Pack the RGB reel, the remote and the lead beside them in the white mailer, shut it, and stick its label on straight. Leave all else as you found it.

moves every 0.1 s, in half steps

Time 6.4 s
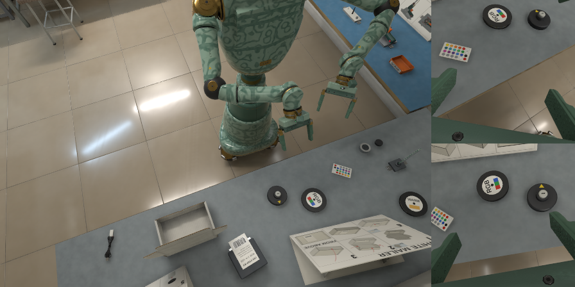C563 R569742367522579443407500464110e487704414 L612746405475569433406500535110e668687497

R498542501e501546494 L500544500e503546497
R500540500e499544493 L500540500e503544497
R500540500e499544493 L500540500e503544497
R500540500e499544493 L498540501e503542497
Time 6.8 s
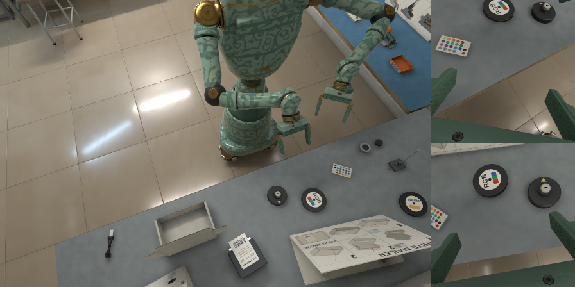C563 R569751367522579443407500464110e486714413 L612755405475569433406500535110e668697497

R498542501e499546493 L498542501e505544496
R500544500e499548493 L500544500e505546496
R500544500e499548493 L500544500e505546496
R500542500e501546492 L498542501e503546497
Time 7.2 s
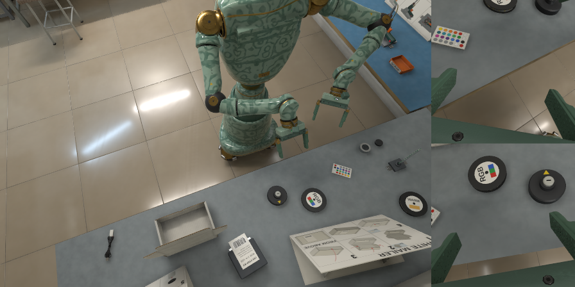C563 R569760367522579443407500464110e486724411 L612764405475569433406500535110e669706496

R498540501e500544490 L498538501e505544496
R498542501e500546490 L501542502e505546496
R501542502e501548492 L500542500e505546496
R501542502e501548492 L498542501e505546496
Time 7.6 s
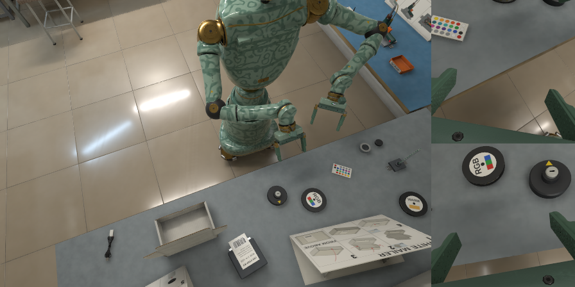C563 R569769367522579443407500464110e486734409 L612773405475569433406500535110e670716496

R500538500e500546490 L498540501e505544496
R498536501e498544488 L500536500e506544498
R500530500e500542487 L500528500e506540498
R500522500e501534489 L500522503e506532498
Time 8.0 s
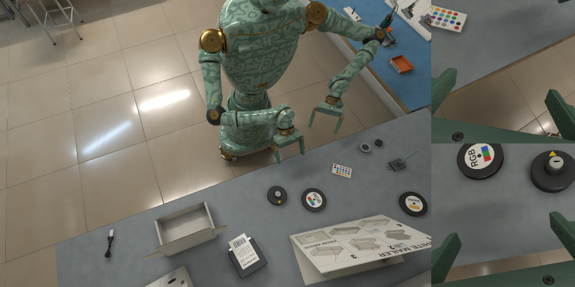C563 R569776367522579443407500464110e486743407 L612780405475569433406500535110e671725495

R498514501e499520493 L500514503e503520497
L500504500e502506499
Le499502498
R500500500
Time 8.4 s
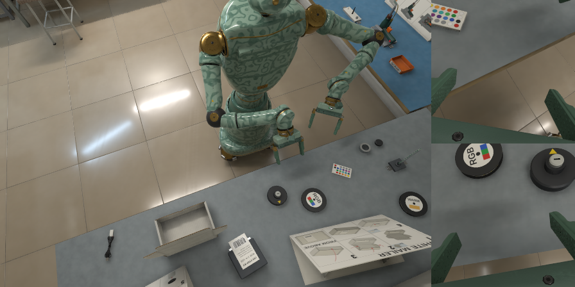C563 R569777367522579442407500464110e486745406 L612781405475569433406500535110e672727495

hold
hold
hold
L498500501 B501500500
B504501500
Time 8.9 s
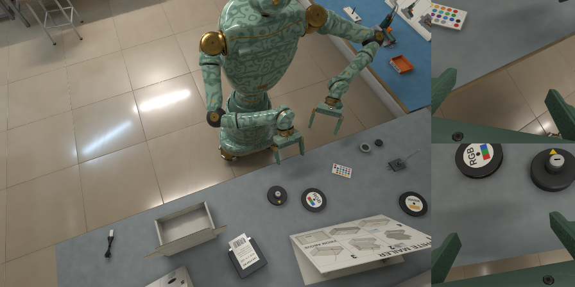C563 R569777367522579442407500464110e486745406 L612781405475569432406500535110e672727495

B507502500
B510503499
B514504499
B517505499
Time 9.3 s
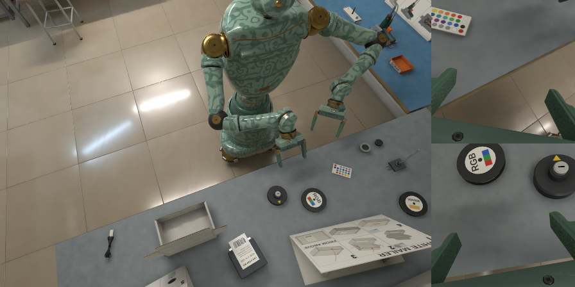C563 R572777363522579442407500464110e488745402 L614781400475569433406500535110e674727491

B519506499
B522507499
B524507499
B525507499
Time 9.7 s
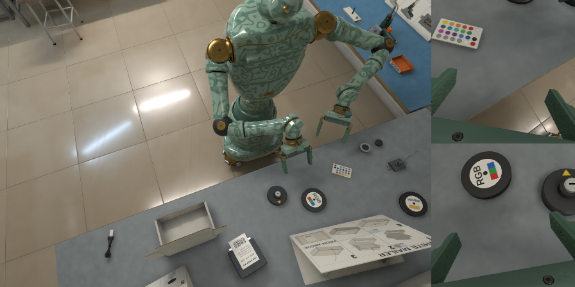C563 R577777354522579442407500464110e493745395 L620781392474569433406500535110e679727483

B526507499
B527508498
B528508498
B527508499
